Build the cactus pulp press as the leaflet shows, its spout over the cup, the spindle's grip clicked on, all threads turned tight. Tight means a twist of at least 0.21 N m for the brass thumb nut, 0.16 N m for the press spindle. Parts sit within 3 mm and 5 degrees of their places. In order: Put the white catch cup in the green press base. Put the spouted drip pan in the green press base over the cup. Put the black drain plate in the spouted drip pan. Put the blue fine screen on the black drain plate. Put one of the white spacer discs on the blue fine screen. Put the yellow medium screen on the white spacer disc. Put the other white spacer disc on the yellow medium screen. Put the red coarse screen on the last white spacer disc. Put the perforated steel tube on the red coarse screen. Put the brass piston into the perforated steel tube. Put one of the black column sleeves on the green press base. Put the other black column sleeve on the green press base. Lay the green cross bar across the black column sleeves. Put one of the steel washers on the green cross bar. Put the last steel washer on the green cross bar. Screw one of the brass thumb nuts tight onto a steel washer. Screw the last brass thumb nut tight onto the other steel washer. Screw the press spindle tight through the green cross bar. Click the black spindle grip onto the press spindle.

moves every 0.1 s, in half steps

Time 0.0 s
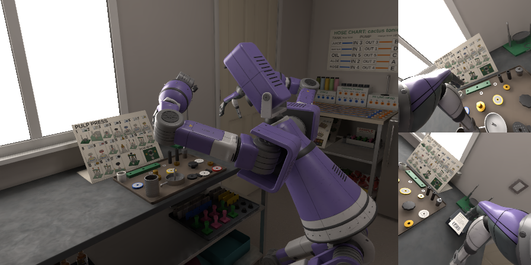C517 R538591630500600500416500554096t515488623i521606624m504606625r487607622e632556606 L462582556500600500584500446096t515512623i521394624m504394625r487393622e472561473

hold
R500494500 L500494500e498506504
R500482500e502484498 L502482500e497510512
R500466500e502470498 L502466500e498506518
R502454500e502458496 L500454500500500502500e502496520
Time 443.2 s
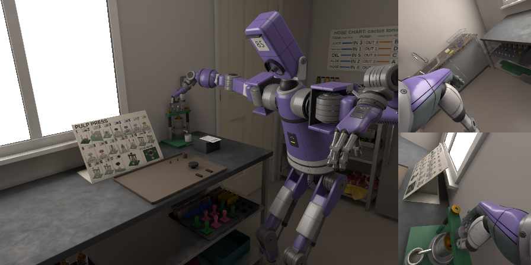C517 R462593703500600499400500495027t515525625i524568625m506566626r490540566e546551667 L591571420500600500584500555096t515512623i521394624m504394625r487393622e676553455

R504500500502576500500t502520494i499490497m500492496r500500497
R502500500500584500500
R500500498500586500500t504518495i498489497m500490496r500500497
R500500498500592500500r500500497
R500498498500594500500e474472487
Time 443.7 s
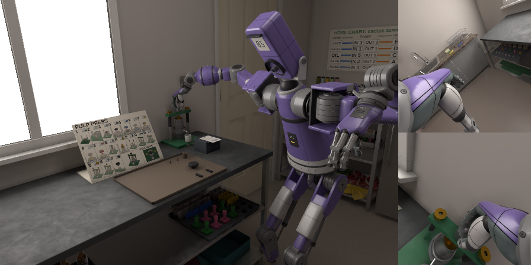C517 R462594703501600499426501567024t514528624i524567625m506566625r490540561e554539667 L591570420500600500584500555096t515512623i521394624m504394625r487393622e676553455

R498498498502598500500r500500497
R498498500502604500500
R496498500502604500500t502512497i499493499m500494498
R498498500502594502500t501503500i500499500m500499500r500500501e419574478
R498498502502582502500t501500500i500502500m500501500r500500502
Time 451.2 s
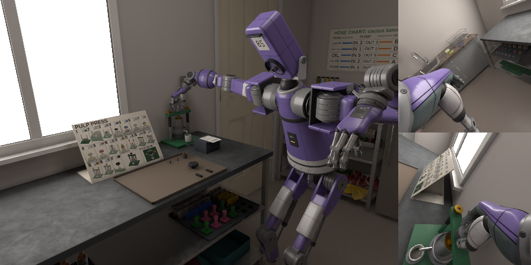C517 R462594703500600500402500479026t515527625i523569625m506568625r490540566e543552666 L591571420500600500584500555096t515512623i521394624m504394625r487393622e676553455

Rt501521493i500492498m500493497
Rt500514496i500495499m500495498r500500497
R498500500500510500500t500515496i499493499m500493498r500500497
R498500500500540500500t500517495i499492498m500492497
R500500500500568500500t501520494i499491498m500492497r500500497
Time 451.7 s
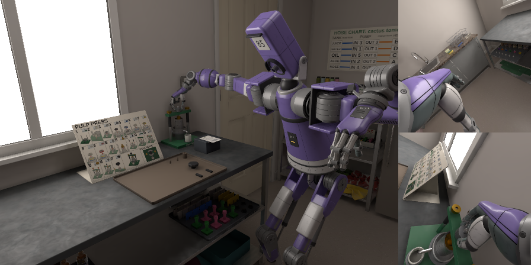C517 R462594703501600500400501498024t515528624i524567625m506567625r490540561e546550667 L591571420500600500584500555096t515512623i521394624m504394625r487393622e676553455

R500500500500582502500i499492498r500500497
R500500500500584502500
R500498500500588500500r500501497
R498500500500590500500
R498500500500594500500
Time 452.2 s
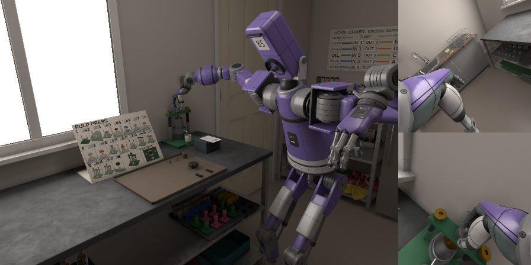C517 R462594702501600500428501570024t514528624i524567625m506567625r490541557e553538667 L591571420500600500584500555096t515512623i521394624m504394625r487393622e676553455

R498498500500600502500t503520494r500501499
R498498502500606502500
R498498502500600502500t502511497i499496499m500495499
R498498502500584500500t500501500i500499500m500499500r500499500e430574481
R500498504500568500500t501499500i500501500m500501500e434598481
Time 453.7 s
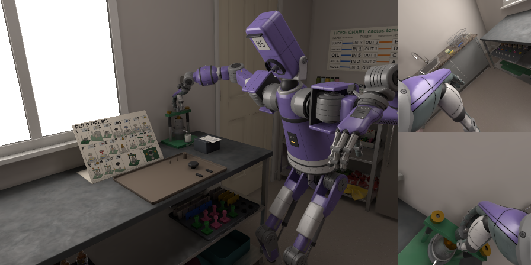C517 R462594702501600501425501566030t514524624i524570625m506569625r490541556e552537666 L591571420500600500584500555096t515512623i521394624m504394625r487393622e676553455

R498500500498408502500r500500504
R498500502498412502500t501501500i500501500m500499500r500499509
R498500500498416500500t501505500m500496500
R498498500500416500500
R498500498500428502500t500501500m501500500
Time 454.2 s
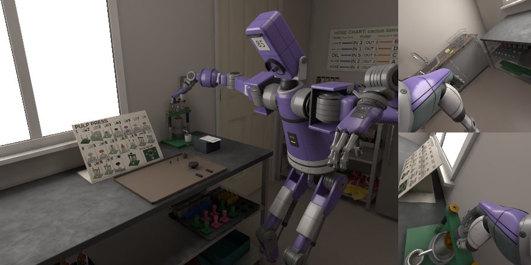C517 R462594703500600500400500494028t515526625i524571625m506567625r490540566e549549668 L591570420500600500584500555096t515512623i521394624m504394625r487393622e676553455

R500500498500486500500t500506499i499497500m500498499r500501500
R500500500500544500500t501514496i499493499m500495498r500500497
R502500500500574500500t502518495i499492498m500493497
R500500498500582502500t503518494i499493498m500492497r500500497
R498498498500584500500i499492498r500500497
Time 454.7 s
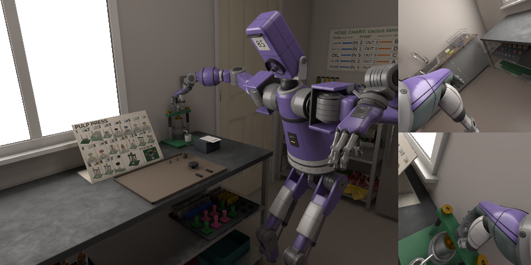C517 R463594703500600500408501540024t514528624i523569625m506567624r490540562e554543668 L591570420500600500584500555096t515512623i521394624m504394625r487393622e676553455

R498498498500586500500t503518495i499491498m499491497r500500497
R498498498500590502500r500500497
R498498498500596502500r500501497
R496498498500602500500
R496498500502604500500t503513497i499494499m500494498r500500499
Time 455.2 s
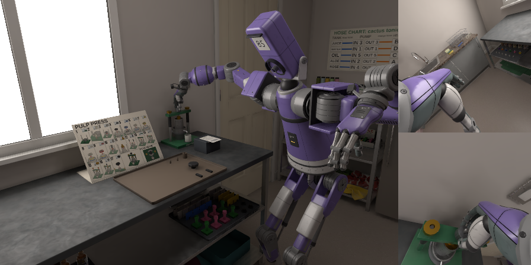C517 R462594702500600499471501596024t513528624i523568625m506566624r490541558e546536664 L591570420500600500584500555096t515512623i521394624m504394625r487393622e676553455

R498498500502584500500t501504499i500499499m500498499r500499501
R498498502500560500500t501500500i500501500m500501500e451570489
R498498502500548500500t502499500i500502500m500501500
R500500504500546500500t502499500i500503501m500502500
R504506504500540498500i500502500e447588469
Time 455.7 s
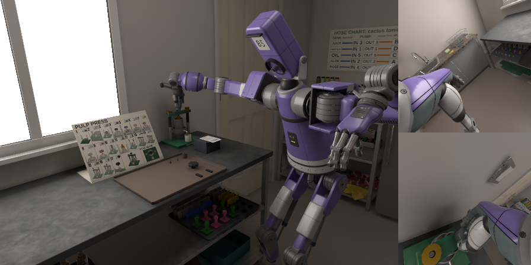C517 R462594703499600500522500598031t513524624i523570625m506568625r490540559e531554659 L591571420500600500584500555096t515512623i521394624m504394625r487393622e676553455

R504506500500506498500i500499500
R500498496502468498500
R504498498500450498500
R506500497498444498500t500502499
R502502500498426498500
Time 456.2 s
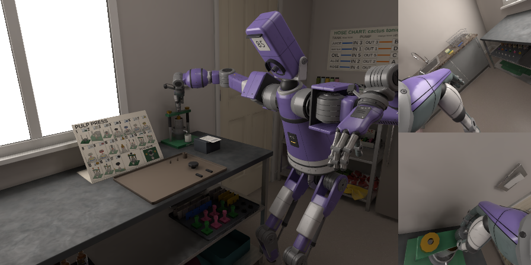C517 R462594702500600501489499599029t514525624i523569625m506569625r490540559e538543662 L591571420500600500584500555096t515512623i521394624m504394625r487393622e676553455

R502502502498404498500t500501500
R504500502496394500500
R504498502498398500500
R502500502498404502500
R500500502498410502500
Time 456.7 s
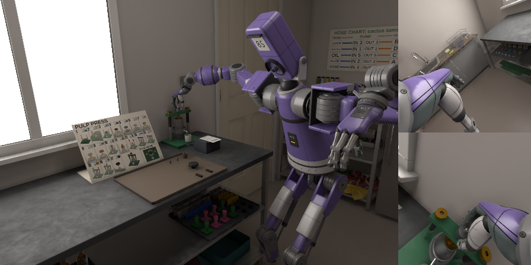C517 R462594702500600500416500554029t514525624i523569625m506569625r490540559e553538667 L591571420500600500584500555096t515512623i521394624m504394625r487393622e676553455

R500500502500414500500t501501500i500501500m501500500r500500505
R500500502500416500500t501504500m501496500r500500507
R498500502500418500500
R498500500500424500500t501500500i500501500m500499500
R500500498500478500500t500506498i500497499m500499499e481520496
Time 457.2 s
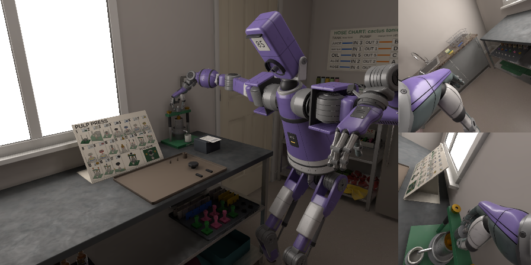C517 R462594703500600500401500489028t515526625i523570625m506567625r490540566e546550667 L591570420500600500584500555096t515512623i521394624m504394625r487393622e676553455

R500502498500540500500t501514496i499494499m500496498r500500497
R502500500502574500500t502521494i499491498m500492497
R500500498502582500500
R498500498500586500500i499491498m499491497r500500497
R498498498500590502500r500500497
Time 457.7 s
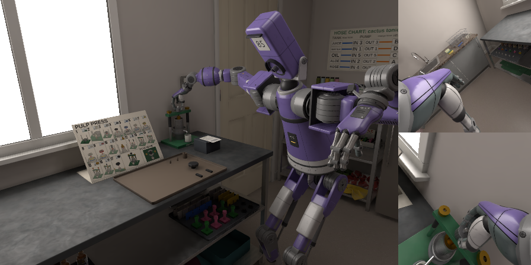C517 R462594703501600500415501553024t514528624i523568625m506566624r490540562e554542668 L591571420500600500584500555096t515512623i521394624m504394625r487393622e676553455

R498498498500592502500
R498498498500586502500t504518495m500493498r500500497e465490488
R498498500500556500500
hold
Rr500501498
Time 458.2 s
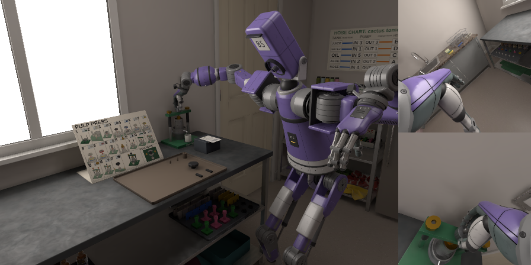C517 R463594702500600500450500586024t513528624i523568625m506566625r490540558e549538666 L591571420500600500584500555096t515512623i521394624m504394625r487393622e676553455

hold
R498500500500510500500
R496500500500550500500r500501499
R496498500500588500500
R496498500500590500500
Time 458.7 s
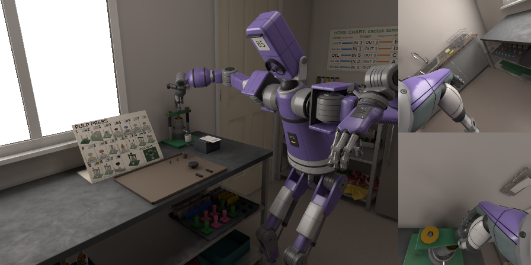C517 R462594702500600500489500599024t512527624i523567625m506566625r490542556e542542664 L591571420500600500584500555096t515512623i521394624m504394625r487393622e676553455

R496498502500580500500t506519494m500493497r499502499
R498498504500572500500e415604458
R504504502500550498500
R502504498500522498500t507521494i499496499
hold
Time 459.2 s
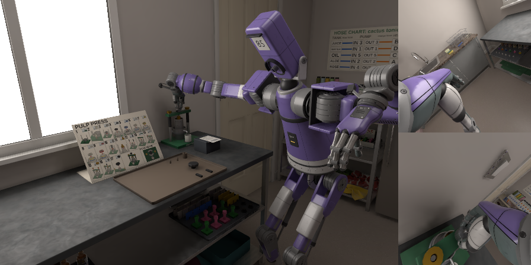C517 R462594702499600500530500595024t514527624i523567625m506566624r489544555e526559656 L591571420500600500584500555096t515512623i521394624m504394625r487393622e676553455

hold
Rt504517496m500494498
R500502502500492498500t501507498i500497499m500497499
R498500504500468500500t499499500i501500500m500501500
R498500504500446500500t499499500i500501500e566430539
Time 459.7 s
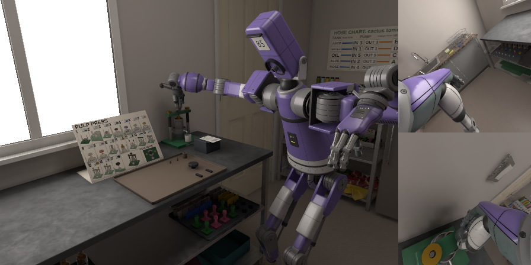C517 R462594703499600501515499599027t514525624i524567624m506567625r489544555e530556659 L591571420500600500584500555096t515512623i521394624m504394625r487393622e676553455

R502502500500434498500t500499500i500502500m500502500
R504502500498416498500
R504502500498398498500i499500500
R506500501496394500500i500499500
R504500502498400500500
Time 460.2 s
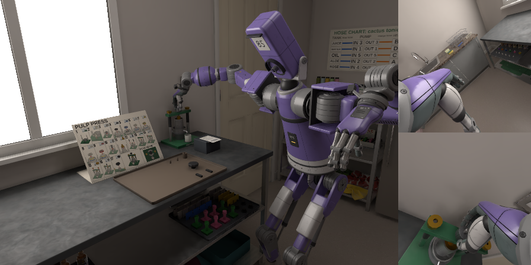C517 R462594702500600500438500578029t514524624i523569625m506569625r489544555e549539666 L591571420500600500584500555096t515512623i521394624m504394625r487393622e676553455

R502500502498404500500
R500500502500408500500
R500498502500410502500t501501500i500502500m501500500r501497508
R500500502498414500500t501505500m501496500r501497511
R500500502500418500500
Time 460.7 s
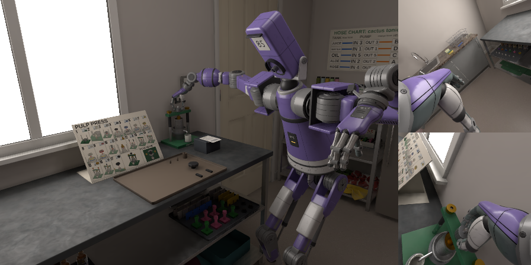C517 R462594703500600500400500508028t515526624i523570625m506568625r490540564e552547668 L591570420500600500584500555096t515512623i521394624m504394625r487393622e676553455

R498500500500430500500t500501500i500502500m500499500
R500500498500484500500t500506498i500498500m500498499r499500500
R500500498500544500500t500514496i499494499m500495498r500500497
R502500500502576500500t502521494i499491498m500493497
R500500498500586500500t503518495m499492497r500500497
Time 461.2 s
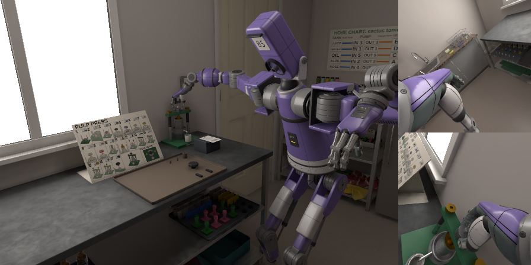C517 R462595703501600500403501525025t514528624i523569624m507567625r490541563e552546668 L591570420500600500584500555096t515512623i521394624m504394625r487393622e676553455

R498498498500588500500t503518495i499492499m499491497r500500497
R498498498500590502500
R498498498500592502500t504518495r500500497
R498498500500584502500r500501497
R498500500500550500500
